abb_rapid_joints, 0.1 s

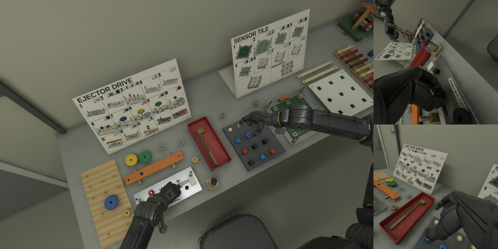R joints 99 60 -97 110 89 -43 51, 537 -139 162, -10 49 -86, 98 20 0, 31, tips 13 10 105, 12 70 105, 5 37 62, -8 34 55, -18 33 50. L joints 100 71 -117 115 104 -37 -51, 465 227 30, 24 4 -97, -18 98 0, 18, tips 13 -22 105, 20 -53 105, 5 -53 106, -8 -36 47, -18 -35 43. Torso joints 642. Base. Camera 345 216 940, 37 -18 -91, -44 -90 0
T_ROB_R: MoveAbsJ [99.3,59.6,-96.6,109.9,89.5,-43.3,51.1], vmax, fine, tool0;
T_ROB_R: g_MoveTo 31.2;
T_ROB_R: Set_thumb [12.6,9.5,104.5];
T_ROB_R: Set_index [12.3,69.7,105.4];
T_ROB_R: Set_middle [5.1,37.0,62.5];
T_ROB_R: Set_ring [-8.3,33.6,55.5];
T_ROB_R: Set_little [-18.1,32.9,50.2];
T_ROB_L: MoveAbsJ [100.4,70.6,-116.9,115.4,103.8,-36.6,-50.7], vmax, fine, tool0;
T_ROB_L: g_MoveTo 18.0;
T_ROB_L: Set_thumb [12.7,-22.4,104.7];
T_ROB_L: Set_index [20.0,-53.3,105.2];
T_ROB_L: Set_middle [4.8,-52.7,105.5];
T_ROB_L: Set_ring [-8.4,-35.6,47.2];
T_ROB_L: Set_little [-18.2,-34.8,42.5];
Set_torso [642.2];
Set_base [0.0,0.0,0.0];

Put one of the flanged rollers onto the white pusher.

T_ROB_R: g_MoveTo 31.9;
T_ROB_R: Set_thumb [12.5,9.5,104.5];
T_ROB_R: Set_index [12.4,69.5,105.4];
T_ROB_R: Set_middle [5.1,37.0,61.8];
T_ROB_R: Set_ring [-8.3,33.6,55.4];
T_ROB_R: Set_little [-17.8,32.9,50.3];
T_ROB_L: MoveAbsJ [100.4,70.6,-116.9,115.4,103.8,-36.5,-50.8], vmax, fine, tool0;
T_ROB_L: g_MoveTo 19.2;
T_ROB_L: Set_thumb [12.6,-21.4,104.7];
T_ROB_L: Set_index [20.1,-54.4,105.3];
T_ROB_L: Set_middle [4.8,-53.7,105.4];
T_ROB_L: Set_ring [-8.3,-34.6,47.3];
T_ROB_L: Set_little [-17.9,-34.8,42.4];
